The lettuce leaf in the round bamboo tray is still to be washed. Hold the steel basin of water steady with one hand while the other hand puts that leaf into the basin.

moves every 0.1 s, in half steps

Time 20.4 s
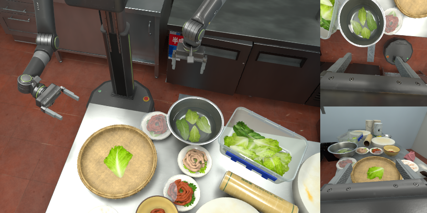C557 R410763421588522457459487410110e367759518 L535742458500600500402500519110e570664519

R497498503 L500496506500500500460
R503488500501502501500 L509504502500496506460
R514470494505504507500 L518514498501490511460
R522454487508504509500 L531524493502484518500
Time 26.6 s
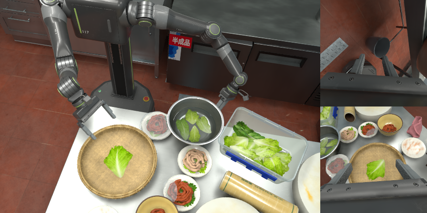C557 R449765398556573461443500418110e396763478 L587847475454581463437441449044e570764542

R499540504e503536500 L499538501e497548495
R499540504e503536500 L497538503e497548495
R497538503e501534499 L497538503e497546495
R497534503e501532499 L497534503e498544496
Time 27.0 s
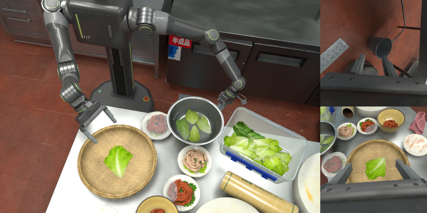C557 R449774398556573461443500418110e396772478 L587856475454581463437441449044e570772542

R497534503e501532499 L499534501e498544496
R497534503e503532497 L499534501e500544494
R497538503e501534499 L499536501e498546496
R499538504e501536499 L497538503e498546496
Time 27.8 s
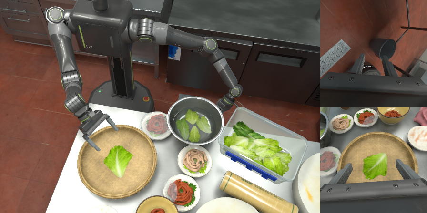C557 R449791398556573461443500418110e396789478 L587873475454581463437441449044e570790542

R497538503e503536500 L499538501e497546495
R499536504e501534499 L497536503e498544496
R499536504e501534499 L499534501e498544496
R497536503e501534499 L499536501e498544496
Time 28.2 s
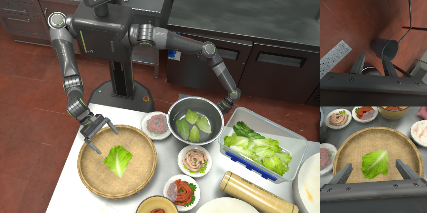C557 R449800398556573461443500418110e396797478 L587881475454581463437441449044e570798542

R499538501e501534499 L499536501e498546496
R499534501e501532499 L497534503e500542497
R499528504e501530496 L497528503e501536499
R497522503e501524496 L499520501e501528499
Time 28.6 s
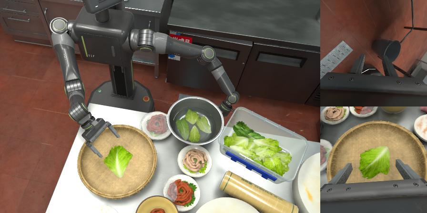C557 R449807398556573461443500418110e396806478 L587889475454581463437441449044e570806542

R497514503e500514497 L499514501e500522497
R497508503 L499506501
hold
L497500503
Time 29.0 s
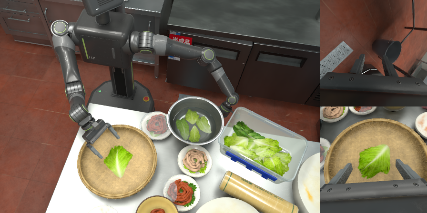C557 R449810398556573461443500418110e396808478 L587891475454581463437441449044e570808542

hold
hold
R501502501
R510518495
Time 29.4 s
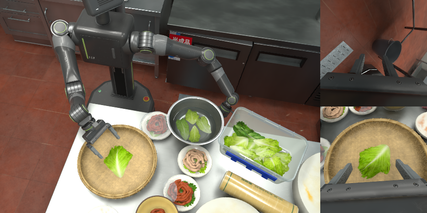C557 R449810398556573461443500418110e396808478 L587892475454581463437441449044e570808542

R520534486
R529550480
R531556480
R530554481
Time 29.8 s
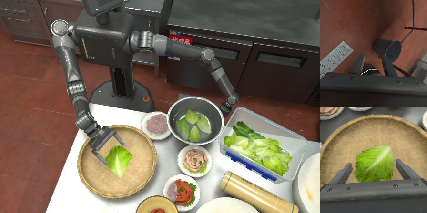C557 R455820393556573461443500418110e399807478 L587892475454581463437441449044e570808542

R526546483
R520538486499502501500
R515530492
R507516498500500500500
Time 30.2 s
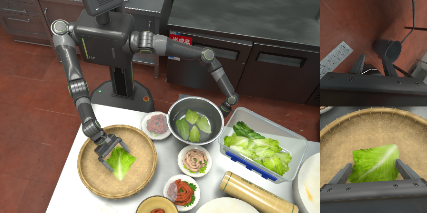C557 R460829389555573461442499418110e402802478 L587892475454581463437441449044e570808542

hold
R497504503
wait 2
R497504503500500500490
R497504503500500500490
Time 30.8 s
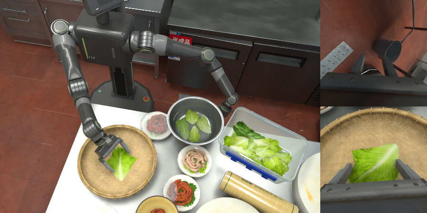C557 R461830389556573461443500418110e402801477 L587892475454581463437441449044e570809542

R499504504501500501490
hold
hold
R496504504500500500490
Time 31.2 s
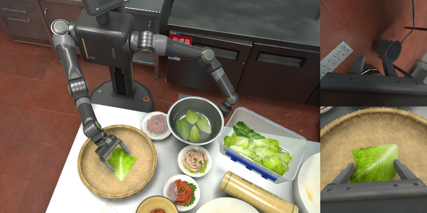C557 R461830389556573461443500418094e402801477 L587892475454581463437441449044e570809542

R496504504500500500490
R496504504500500500490
R497504506501500501490
R497504506501500501490
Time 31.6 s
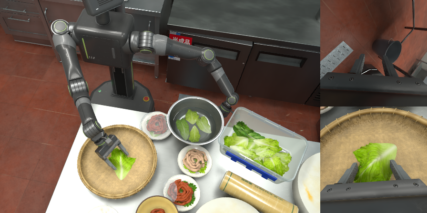C557 R461830389556573461442500418074e402802478 L587892475454581463437441449044e570809542

R499504504501500501490
R497504503500500500490
R496504504500500500490
R496504504501500501490
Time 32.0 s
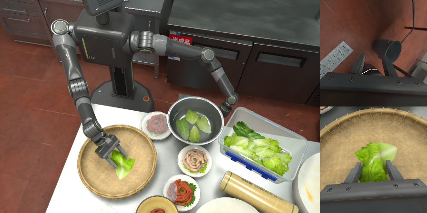C557 R461830389556573460442500418055e402802478 L587892475454581463437441449044e570809542

R497504506501500501490
R497504506500500500490
R497504506500500500490
R497504506501500501490
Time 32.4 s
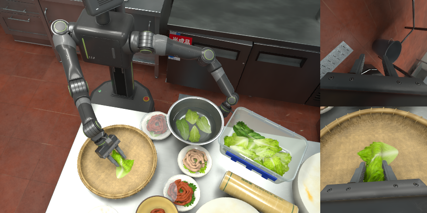C557 R461830389556573460442499418035e402802478 L587892475454581463437441449044e570809542

R497504503501500501490
R497504503501500501490
R496504504500500500490
R496504504500500500490
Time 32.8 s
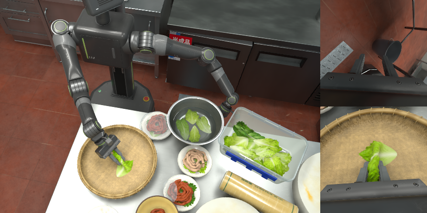C557 R461830389556573460442499418016e402802478 L587892475454581463437441449044e570809542

R496504504501500501490
R497504506501500501493
hold
hold
R496500504
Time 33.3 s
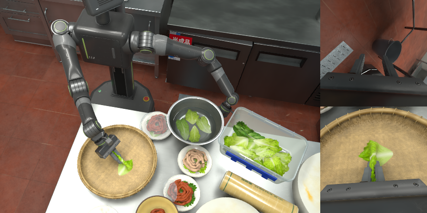C557 R461830389556573460442499418006e402802478 L587892475454581463437441449044e570809542

R493478505
R486452506
R471432512500498500503
R454428515
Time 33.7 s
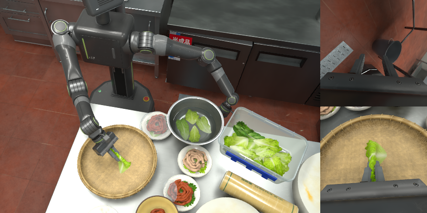C557 R458821390556573461443500418006e400801477 L587892475454581463437441449044e570808542

R439436518501496501500
R430446521503494503500
R428458521503494503500
R428468521501496501497
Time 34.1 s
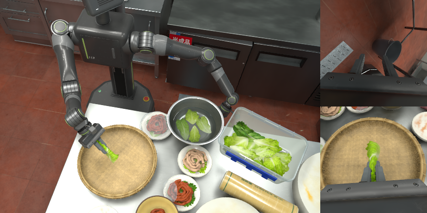C557 R444809394556575464445500416008e392803475 L587892475454581463437441449044e570808542

R435476519501496501500
R446482516501496501500
R469488510
hold
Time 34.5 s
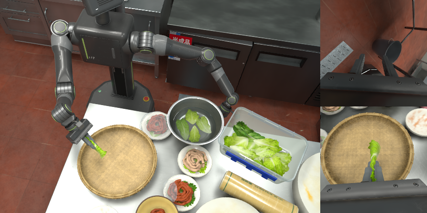C557 R433805397556575465447500415003e385805474 L587892475454581463437441449044e570809542

R499500504500498500505
hold
hold
R499498501
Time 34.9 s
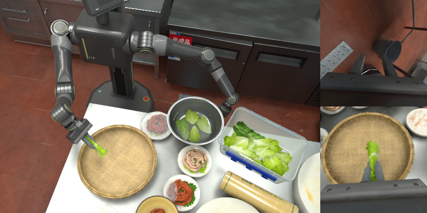C557 R433805397556575466448500415006e385805474 L587892475454581463437441449044e570809542

hold
hold
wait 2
L499496501
R499494504 L499492501
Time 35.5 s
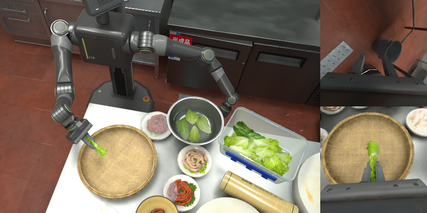C557 R433805397556575466448500415007e385805474 L587891475454581463437441449044e570809542

R497488503e501486499 L499486501e500496497
R497480503e501478499 L499480501e498488496
R497472503e503470500 L499472501e498482496
R500468503e503464500 L497466503e498476496
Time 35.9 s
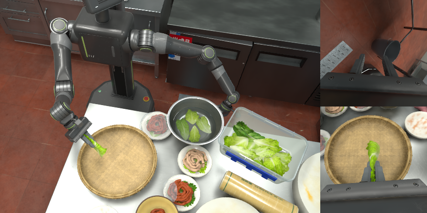C557 R433801397556575466448500415007e385801474 L587887475454581463437441449044e570805542

R499462501e503458500 L497460503e498470496
R497454503e503452500 L499454501e498464496
R497448503e503448497 L499448501e500458497
R499446504e503446497 L499446501e501454499
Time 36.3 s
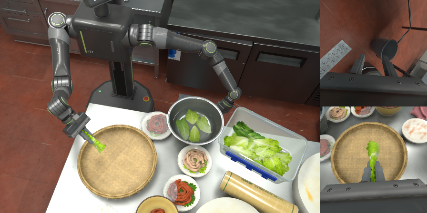C557 R433790397556575466448500414007e385792474 L587877475454581463437441449044e571795543

R499450504e503450497 L497448503e500458497
R497452503e501450499 L497452503e500460497
R499456501e503452500 L499456501e498464496
R499458501e503454500 L499456501e498466496
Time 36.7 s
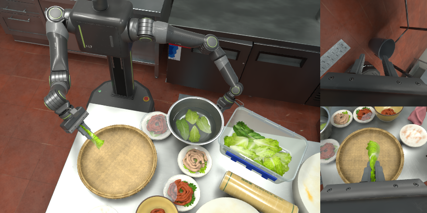C557 R433780397556575466448500415007e385781473 L587867475454581463437441449044e571784543

R497458503e503454500 L497456503e498464496
R497456503e503454500 L497454503e498464496
R497454503e503452500 L497454503e498462496
R499454504e504452498 L499452501e498462496
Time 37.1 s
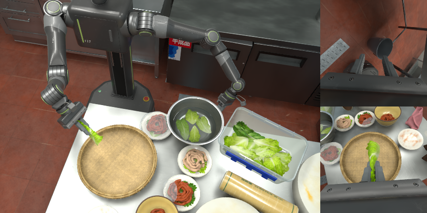C557 R433771397556575466448500415007e384772474 L587857475454581463437441449044e571775543

R499456504e503454500 L499456501e498466496
R497458503e503456500 L499458504e498468496
R497456503e503454500 L497456503e498464496
R497454503e504450498 L497452503e498462496
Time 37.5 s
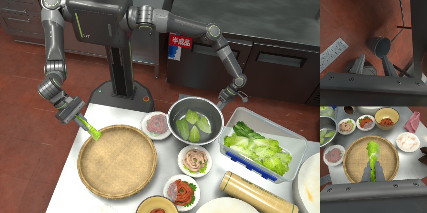C557 R433761397556575466448500415007e384763474 L587848475454581463437441449044e571766543

R499456504e504452498 L499454501e497464495
R499456504e504452498 L499454501e498464496
R499458501e504454498 L497456503e498466496
R497456503e503452497 L497456503e498464496
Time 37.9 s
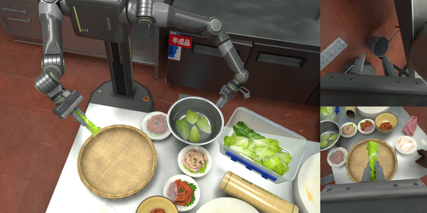C557 R433753397556575466448500415007e385753474 L587839475454581463437441449044e571756543

R497456503e503454500 L497456503e497466495
R499456504e503452500 L499456501e497466495
R499454504e504450498 L497452503e498462496
R497452503e504450498 L497452503e498462496
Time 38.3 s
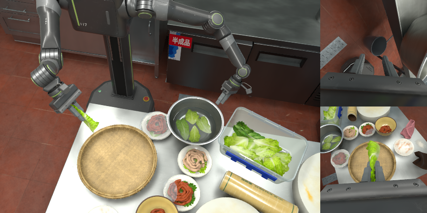C557 R433742397556575466448500414007e385744474 L587829475454581463437441449044e571747543

R497454503e503452500 L499454501e497464495
R497456503e503452500 L497454503e497466495
R499452504e504450498 L497450503e498460496
R499454504e504450498 L497452503e498462496
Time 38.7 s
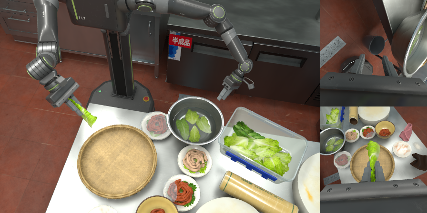C557 R433732397556575466448500415007e384734474 L587819475454581463437441449044e571737543

R499456504e504452498 L497454503e497466495
R497456503e503452500 L497454503e497466495
R497454503e503450497 L499454501e497464495
R497456503e504452498 L497456503e497468495
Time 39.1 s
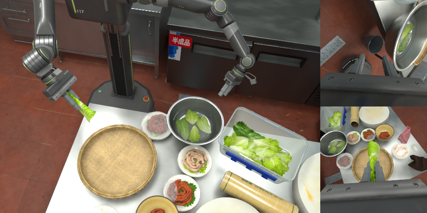C557 R433723397556575466448500414007e385724474 L587809475454581463437441449044e571727543

R497462503e503456500 L497462503e495472493
R497470506e504464501 L497470503e494480492
R497478506e504474501 L497476503e495488493
R499484504 L499482501
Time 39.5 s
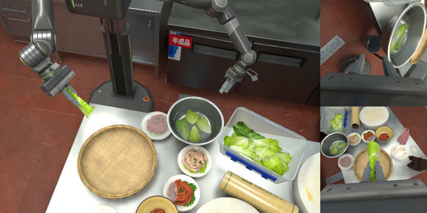C557 R433718397556575466448500415007e385718474 L587804475454581463437441449044e570721543

hold
hold
R497496503
hold
hold
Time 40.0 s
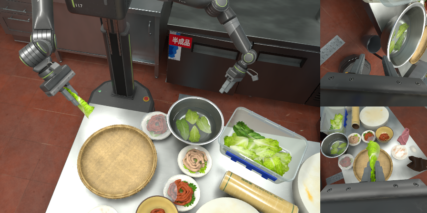C557 R433717397556575466448500415007e385717474 L587804475454581463437441449044e570720543

L488486484504500496500
L478480464509500490500
L467486449512500484500
L463500443513500482500
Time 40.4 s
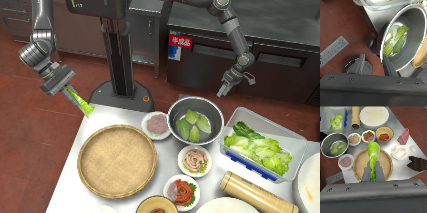C557 R433717397556575466448500415007e385717474 L582802466462587469432451445044e571717540

L462526450509500487500
L464552462505500494500
L467566474503500497500
L470568479
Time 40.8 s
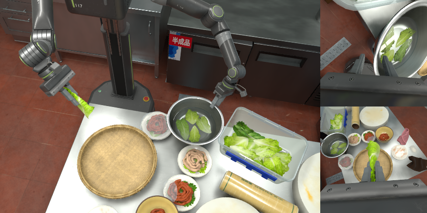C557 R433717397556575466448500415007e385717474 L575814458466590473430456443044e566730534

L473562482
L475554486
L480544490
L484532491
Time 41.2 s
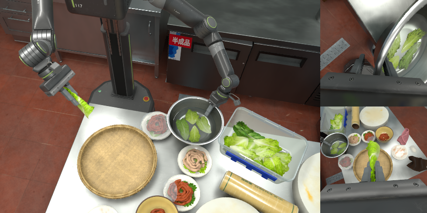C557 R433717397556575466448500415007e385717474 L570825454466590473430456443044e559742529

L491516495
hold
hold
L499496504500500500460
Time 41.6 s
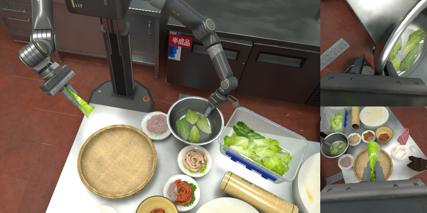C557 R433717397556575466448500415007e385717474 L570827454466590473430456444044e558744527

L499496504500500500460
L499496501500500500460
hold
hold
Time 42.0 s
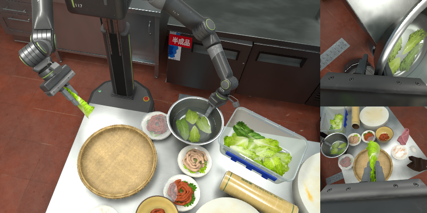C557 R433717397556575466448500415007e385717474 L569827453466590473430456444023e558744527

L497498503499500499471
hold
hold
R502498504 L502502507
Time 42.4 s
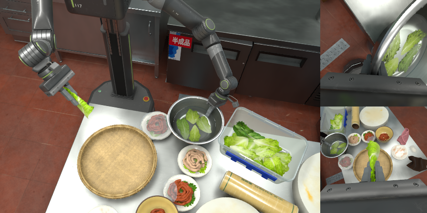C557 R432717397556575466448500415007e385717474 L569826453466590473430457444012e558744527

hold
hold
hold
hold
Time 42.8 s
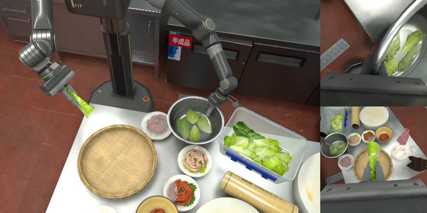C557 R433717397556575466448500414007e385717474 L569826453466590473430457444012e558744527

L503498508
L503492511
L503484511499500501500
R497496506 L500476508
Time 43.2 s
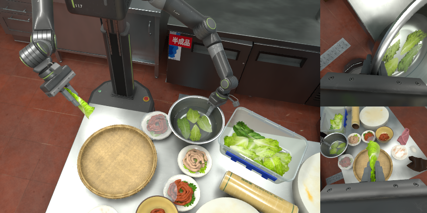C557 R433717396556575466448500414007e385717474 L570826454467591474430458442012e559743528

L500466506
L497460506
L495452503
L496442504
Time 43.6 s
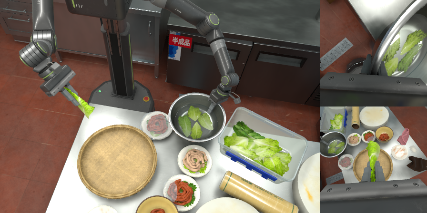C557 R433717396556575466448500415007e385717474 L571820455469592475428461442012e562739531

L496442504
L495446503
L493452502
L494456500
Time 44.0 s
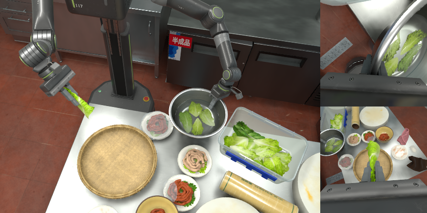C557 R433717396556575466448500415007e384717474 L571811455469592475429460442012e566731534

L494470500
hold
hold
L493486502489500512500
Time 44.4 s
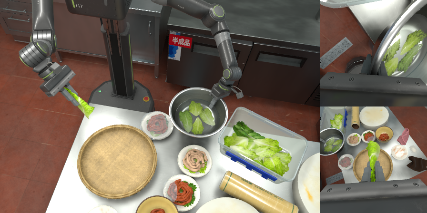C557 R433717396556575466448500415007e384717474 L571810455469592475429460442012e567729534

L493486502488500513500
L495478503489500512500
L493464502
L488446495
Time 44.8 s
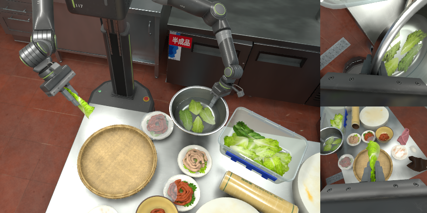C557 R433717396556575466448500415007e385717474 L571806455467591473429458443012e568727535

L482434487492500512500
L473434473
L461442454493500507500
L447456439
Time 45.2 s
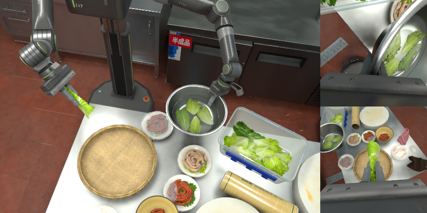C557 R433717397556575466448500415007e384717474 L566796449467590473430457443012e570720532

L437470433
L428478436
L419482444
L412482451
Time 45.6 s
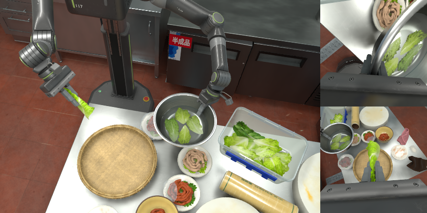C557 R433717396556575466448500415007e385717474 L550794433468591474430459442012e565730522

L407482460488502513500
L405482466
L404486473
L402488477
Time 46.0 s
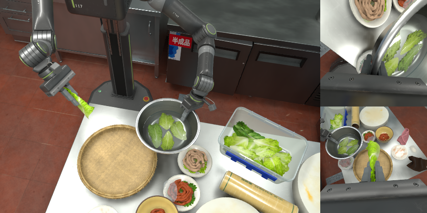C557 R433717396556575466448500415007e385717474 L531794426468591473430458443012e557741515

L400486480
R496504507 L399486485
R494518510 L399486490
R492530512 L401488494
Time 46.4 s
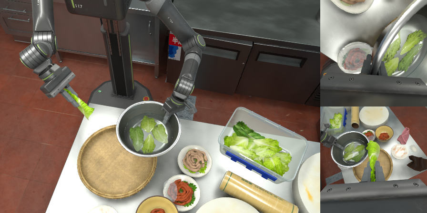C557 R432720397556575466448500415007e385719475 L510794422467591473430458443012e545752510

R491538510500500500500 L398488494
R491544510 L399488496
R491548510 L399488496
R489552512 L399488499
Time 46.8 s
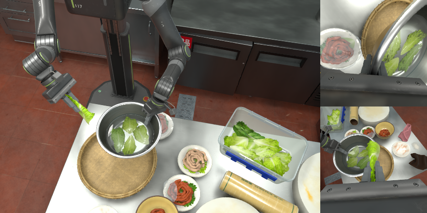C557 R431731398556576466448500415007e385726478 L489794421467590473430457443012e529763505

R489552512 L401488500
R491550510 L404488500
R491546510 L409488499
R491542510 L416488500
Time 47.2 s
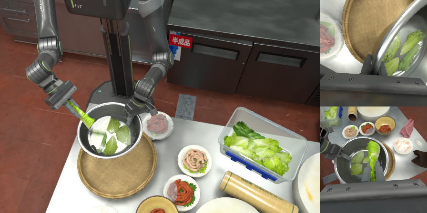C557 R429742399556576466448500415007e385734482 L469795420467590473430457443012e509770502

R492538509 L425488500
R494536510 L435486501
R494532510 L442486499
R495528509 L451488501
